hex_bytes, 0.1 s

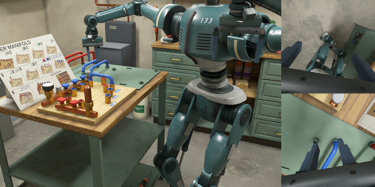R -267 409 1496, 0 100 -1, -96 0 -27, 40. L 282 213 794, 0 100 -1, -95 0 32, 110. Base. Camera 1399, 0 39 92, 100 0 0

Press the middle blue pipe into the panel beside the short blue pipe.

7428198067FD8068DEA1F800800800800800800000800800800
